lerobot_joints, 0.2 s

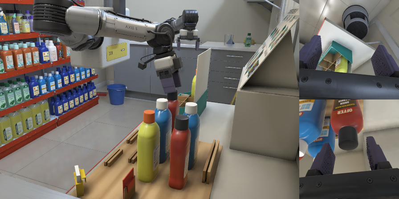R joints 122 64 -124 121 84 -69 56, 480 -327 222, 30 0 -96, 0 100 0, 60. L joints 86 71 -70 131 100 -103 -4, 369 320 268, 0 0 -100, 91 42 0, 94. Torso joints 364. Camera 716 -1134 461, -35 88 -32, 93 37 2
{"right_j1.pos": 121.9, "right_j2.pos": 64.3, "right_j3.pos": -124.3, "right_j4.pos": 121.2, "right_j5.pos": 84.4, "right_j6.pos": -68.8, "right_j7.pos": 55.8, "right_grip.pos": 64, "left_j1.pos": 86.2, "left_j2.pos": 71.4, "left_j3.pos": -70.3, "left_j4.pos": 131.1, "left_j5.pos": 99.9, "left_j6.pos": -103.0, "left_j7.pos": -4.4, "left_grip.pos": 100, "t1.pos": 364.0}

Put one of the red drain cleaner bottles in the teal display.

{"right_j1.pos": 116.8, "right_j2.pos": 64.9, "right_j3.pos": -121.9, "right_j4.pos": 121.3, "right_j5.pos": 81.0, "right_j6.pos": -68.2, "right_j7.pos": 56.8, "right_grip.pos": 64, "left_j1.pos": 86.1, "left_j2.pos": 71.5, "left_j3.pos": -70.3, "left_j4.pos": 131.1, "left_j5.pos": 99.8, "left_j6.pos": -102.9, "left_j7.pos": -4.4, "left_grip.pos": 100, "t1.pos": 364.9}
